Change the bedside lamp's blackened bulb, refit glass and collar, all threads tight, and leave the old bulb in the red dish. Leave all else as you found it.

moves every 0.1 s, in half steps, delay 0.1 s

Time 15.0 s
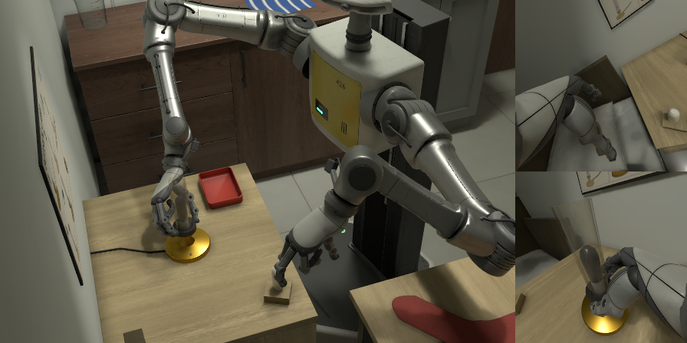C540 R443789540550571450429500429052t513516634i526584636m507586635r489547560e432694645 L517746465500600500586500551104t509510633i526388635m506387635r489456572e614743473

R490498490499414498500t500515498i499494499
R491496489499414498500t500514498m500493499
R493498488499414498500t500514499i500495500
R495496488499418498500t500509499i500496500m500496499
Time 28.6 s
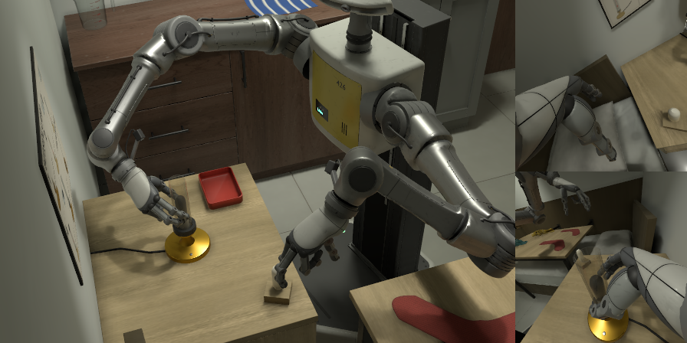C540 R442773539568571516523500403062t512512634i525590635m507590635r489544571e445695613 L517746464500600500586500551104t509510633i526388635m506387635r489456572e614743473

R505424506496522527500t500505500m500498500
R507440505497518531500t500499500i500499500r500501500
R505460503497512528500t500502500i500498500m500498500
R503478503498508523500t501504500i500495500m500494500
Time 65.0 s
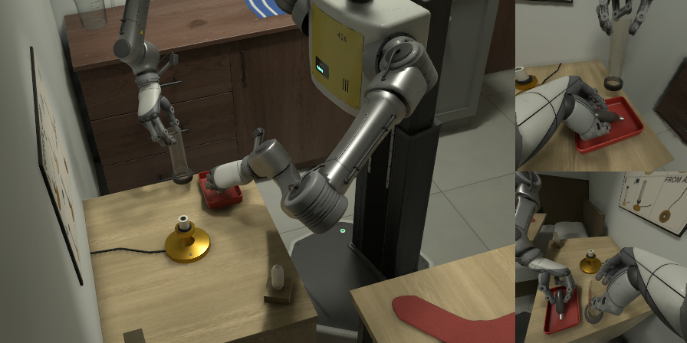C540 R433762599545588487471500404034t514525634i525575636m506575635r489546561e437645669 L464798590484582555596500528022t515470634i526430635m507432636r489455563e524728491

Rt497522494 L505510493t500499500i500501500m500500499r500500499
Rt497522494 L502506496t500500499i500499500m500499500
Rt497522494 Lm500499500
Rt497522494 L503500500t500501500i500499500m500499500
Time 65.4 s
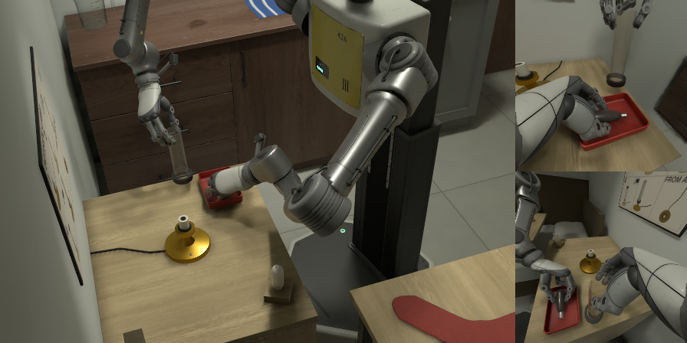C540 R433762599545588487471500404034t514525634i525575636m506575635r489546561e437645669 L465801588484582555596500528024t515471634i526430635m507431635r489455562e526729491

Rt497522494 Li500499500m500498500
Rt497522494 Lt499505500i500495500m500495500
Rt497522494 Lt499504500i500496500m500496500
Rt497522494 L502498499t500502500m500497500r500500501
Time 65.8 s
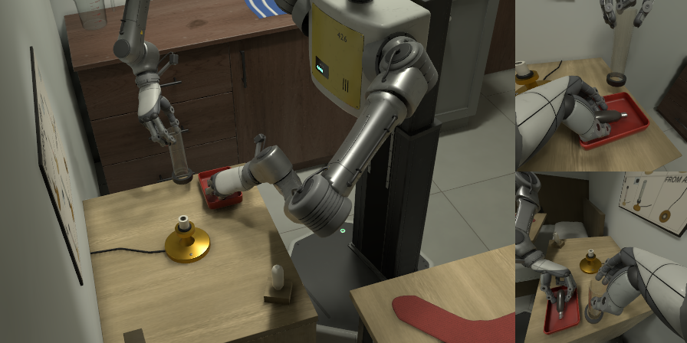C540 R433762599545588487471500404034t514525634i525575636m506575635r489546561e437645669 L465801588484582555596500528028t515472634i526428635m507428636r489455562e526730491

Rt497522494 L502496499m500498500r500501504
Rt497522494 L502490499r500501506
Rt497522494 L503480500i499499500m500498500r500501506
Rt497522494 L505462496r500501505
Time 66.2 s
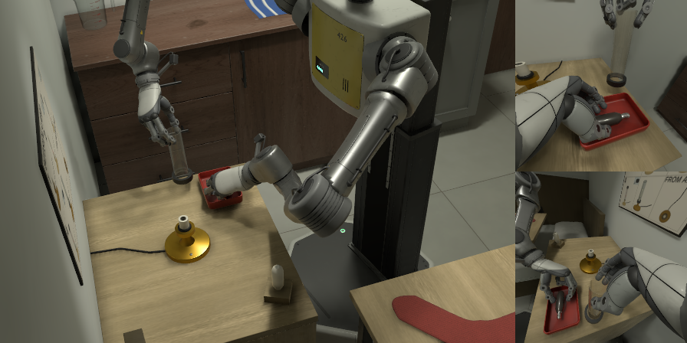C540 R433762599545588487471500404034t514525634i525575636m506575635r489546561e437645669 L465801588484582555596500528033t514475634i526425635m507425636r489456565e526729491

Rt497522494 L505448491497500500500t500501500e491452486
Rt496522494 L511436478493502498500t500502500i500498500m500499500r500500502e490428482
Rt496522494 L518432462490502498500t500501500i500499500e501412473
Rt496522494 L527430444486502496500t500502500i500498500m500498500
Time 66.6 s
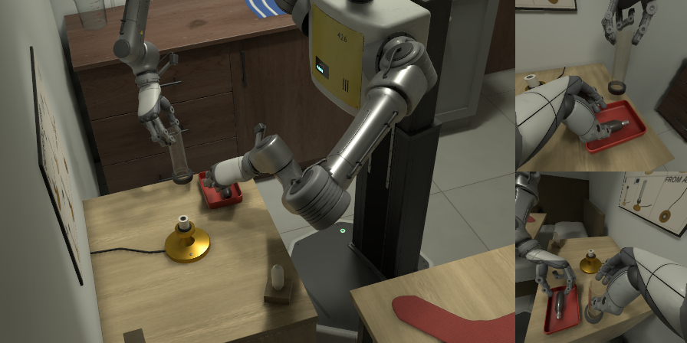C540 R433762599545588487471500404034t514525634i525575636m506575635r489546561e437645669 L466790585484583553596500528035t514475634i525424635m507423636r489457571e524719488

Rt496522494 L531434430481504495500t500501500i500499500m500499500
Rt496522494e499502496 L534440422479504494500t500502500i500498500m500498500e539390465
Rt496522494 L536444415479504494500e550388469
Rt496522494 L538454411479504494500e564404471
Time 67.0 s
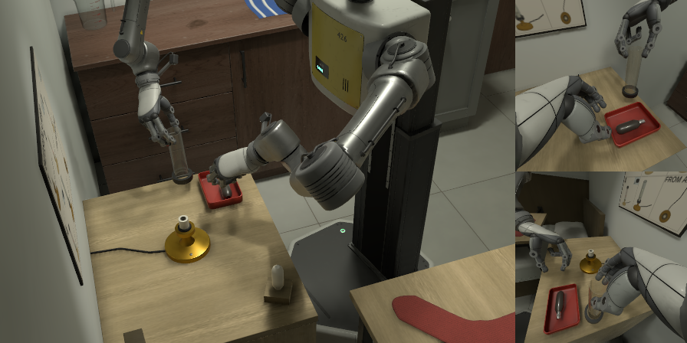C540 R433762599545588487471500404034t514525634i525575636m506575635r489546561e437645669 L472777571488590542596501526038t514476634i525422635m507422636r489457571e530698480

Rt496522494 L539468408479502494500e571422473
Rt496522494 L539482406481502495500e576434473
Rt496522494 L541492402482502494500e582448479
Rt496522494 L542498400482502494500e586456481
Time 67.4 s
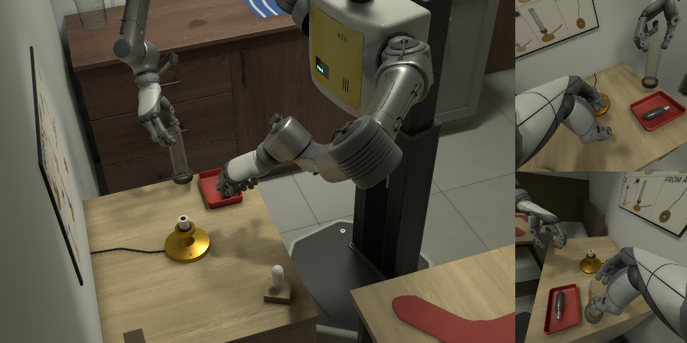C540 R433762599545588487471500404034t514525634i525575636m506575635r489546561e437645669 L480769550491595529597501524040t514477634i525421635m507421636r489457571e546680473

Rt496522494m501489496 L543498402482504494500e585460487
Rt496522494 L542498403483504496500e583464491
Rt496522494 L541502402483502496500e583478494
Rt496522494 L539504403483502496500e590500493
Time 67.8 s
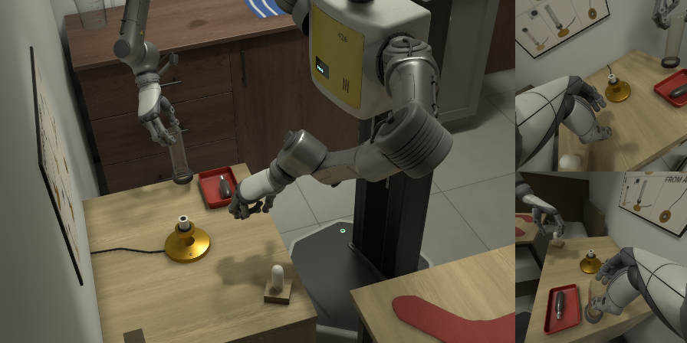C540 R434762599545588487471500404034t514525634i525575636m507575635r489546561e437645669 L488769531495598518597501522040t514477634i525421635m507421636r489457571e566672470

Rt496522494m499489496 L540508404483502496500e591512494
Rt496522494 L538508414485502497500e577512499
Rt496522494 L533508426487500497500e557506503
Rt496522494 L524506447490500498500e534502503
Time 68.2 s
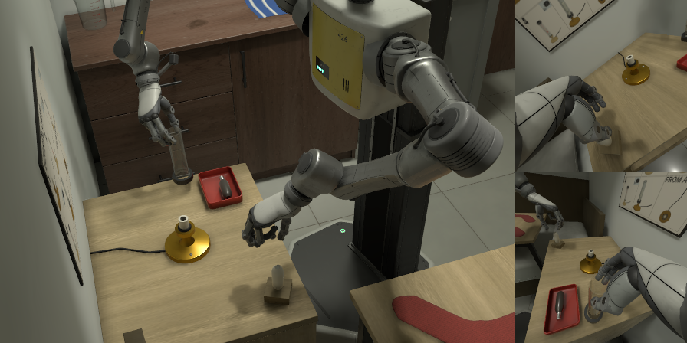C540 R434761599545588487471500404034t514525634i525575636m507575635r489546561e437645669 L498771507498600505598500520040t514477634i525421635m507421636r489457571e586673469

Rt496522494 L513504466493500498500e521504501
Rt496522494 L507500484496500498500e508506501
Rt496522494
Rt496522494
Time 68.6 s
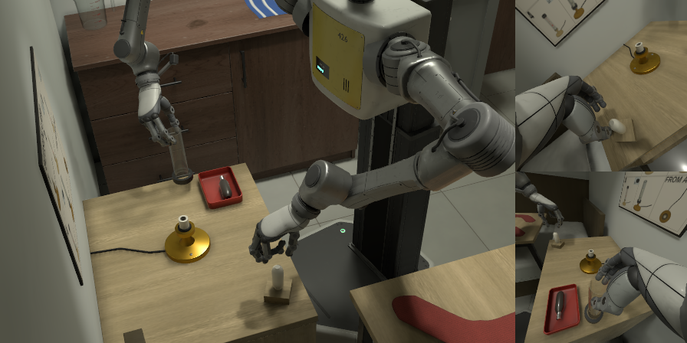C540 R434762599545588487471500404034t514525634i525575636m507575635r489546561e437646669 L501772498500600500598500520040t514477634i525421635m507421636r489457571e593673470

Rt496522494
Rt496522494
Rt496522494
Rt496522494
Rt496522494 L500498503
Rt496522494
Rt496522494i499490497
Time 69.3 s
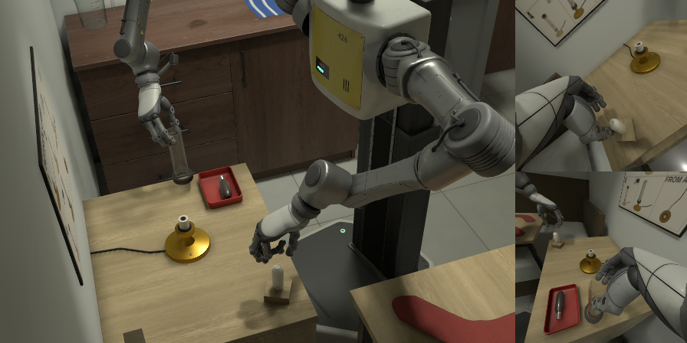C540 R434762599545588487471500404034t514525634i525575636m507575635r489546561e437645669 L501772498500600500598500520040t514477634i525421635m507421636r489457571e593673470

Rt496522494
Rt495522494
Rt496522494i499490498
Rt496522494
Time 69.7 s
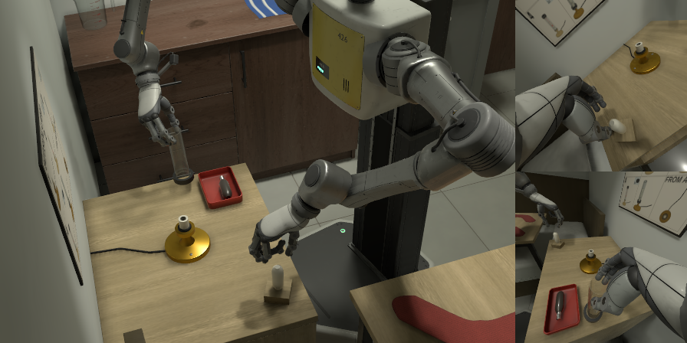C540 R434762599545588487471500404034t514525634i526575635m507575635r489546561e437645669 L501772498500600500598500520040t514477634i525421635m507421636r489457571e592673470

Rt496522494 L503504503
Rt496522494 L503510503t500499500i500501500m500501500
Rt496522494 L501522502
Rt496522494 L501532502
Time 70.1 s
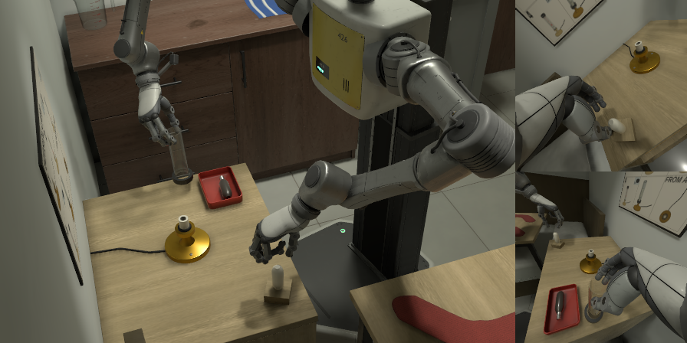C540 R434762599545588487471500404034t514525634i526575635m507575635r489546561e437645669 L501773498500600500598500520040t514477634i525421635m507421636r489457571e592674469

Rt496522494 L501542502t500497500i500501500m500502500
Rt496522494 L503550500t500499500
Rt496522494 L504550502t501496500i500504500m500505500
Rt496522494 L503544503t501494500i500507500m500507500e479532494
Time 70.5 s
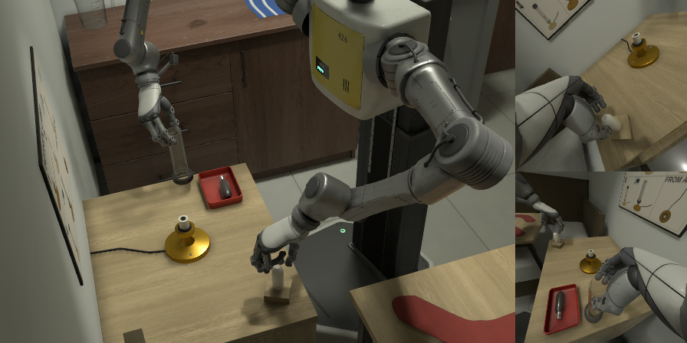C540 R434762599545588487471500404034t514525634i526575635m507575635r489546561e437645669 L501783498500600500598500520036t514475634i525422635m507423636r489457571e589681468

Rt496522494 L501532502t501491500i500510500m500510500e481520495
Rt496522494 L501522502t501491500i500510500m500506500
Rt496522494 Lt500501500i500505500m500501500
Rt496522494 L503504503t500495498i500502499m500504498
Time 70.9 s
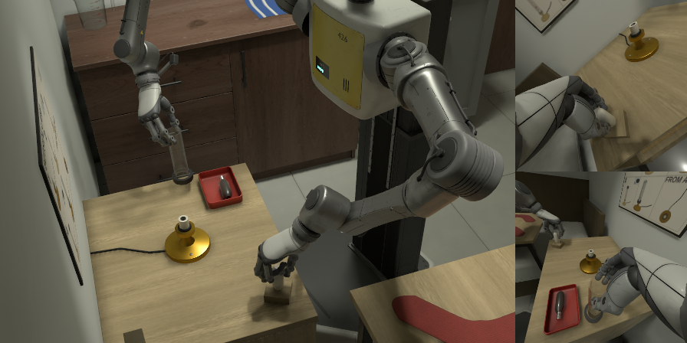C540 R434762599545588487471500404034t514525634i526575635m507575635r489546561e437645669 L501790498500600500598500520022t515469635i526431636m507431636r489457571e586686467

Rt496522494 Lt501486496i499505498m499508497r500500497
Rt496522494 Lt502477493i499508497m499511496
Rt496522494 Lt502477493i498509497m499511496r500500497
Rt496522494 L501494502t502477493i498510497m500512496r500500497
